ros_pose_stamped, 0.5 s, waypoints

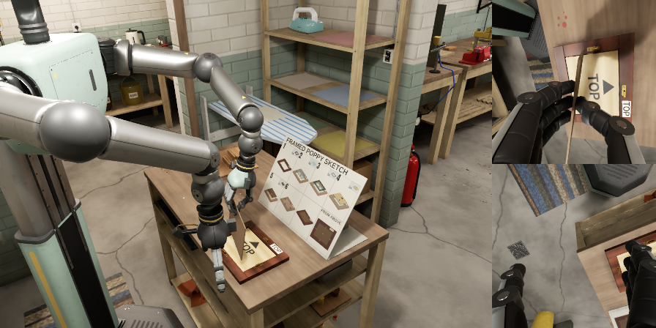R 525 -197 200, -1 0 -100, -36 93 1, 126, tips 0 -75 145, 23 74 147, 0 74 147, -23 74 147. L 516 98 166, -24 -12 -96, 86 44 -27, 0, tips 0 9 144, 23 -6 146, 0 -7 147, -23 -7 146. Base. Camera 751 -869 878, -17 86 -48, 99 16 -5
right_pose: {position: {x: 0.5252, y: -0.1969, z: 0.2001}, orientation: {x: 0.185, y: -0.983, z: -0.002, w: 0.003}}
right_gripper: {position: 0.1261}
right_thumb: {thumb_x: 0.0000, thumb_y: -0.0753, thumb_z: 0.1451}
right_index: {index_x: 0.0230, index_y: 0.0736, index_z: 0.1467}
right_middle: {middle_x: 0.0000, middle_y: 0.0736, middle_z: 0.1467}
right_ring: {ring_x: -0.0230, ring_y: 0.0736, ring_z: 0.1467}
left_pose: {position: {x: 0.5164, y: 0.0984, z: 0.1657}, orientation: {x: -0.518, y: -0.845, z: 0.117, w: 0.070}}
left_gripper: {position: 0.0000}
left_thumb: {thumb_x: 0.0000, thumb_y: 0.0086, thumb_z: 0.1445}
left_index: {index_x: 0.0230, index_y: -0.0058, index_z: 0.1463}
left_middle: {middle_x: 0.0000, middle_y: -0.0065, middle_z: 0.1468}
left_ring: {ring_x: -0.0230, ring_y: -0.0073, ring_z: 0.1462}
base: {forward: 0.0000, left: 0.0000, turn_left: 0.000}

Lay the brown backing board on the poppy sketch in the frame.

right_pose: {position: {x: 0.5248, y: -0.1963, z: 0.2004}, orientation: {x: 0.185, y: -0.983, z: -0.001, w: 0.003}}
left_pose: {position: {x: 0.5228, y: 0.0839, z: 0.1643}, orientation: {x: -0.519, y: -0.843, z: 0.119, w: 0.070}}
left_thumb: {thumb_x: 0.0000, thumb_y: -0.0092, thumb_z: 0.1350}
left_index: {index_x: 0.0230, index_y: 0.0050, index_z: 0.1414}
left_middle: {middle_x: 0.0000, middle_y: 0.0039, middle_z: 0.1423}
left_ring: {ring_x: -0.0230, ring_y: 0.0012, ring_z: 0.1426}
